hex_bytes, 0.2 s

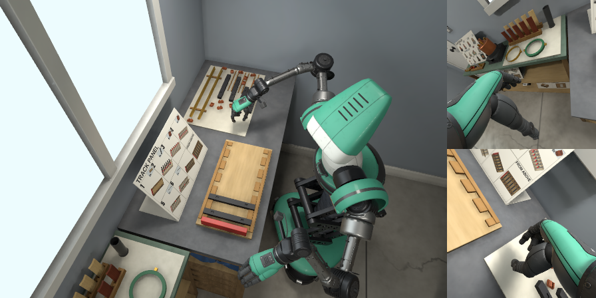R 80 1148 1059, -1 100 -1, -98 -1 -21, 21, tips 15 22 124, 16 72 125, 6 43 74, -10 40 66, -21 39 60. L 110 1020 278, -1 100 1, 95 1 30, 96, tips 15 12 123, 21 -106 124, 4 -106 125, -13 -107 122, -28 -104 102. Base. Camera 2046, 0 80 60, 100 0 0

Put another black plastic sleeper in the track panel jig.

5207337F98058039E0C6E800800800800800800800800800800800800800800800800800800800800800000800800800800800800800800800800800800800800800800800800
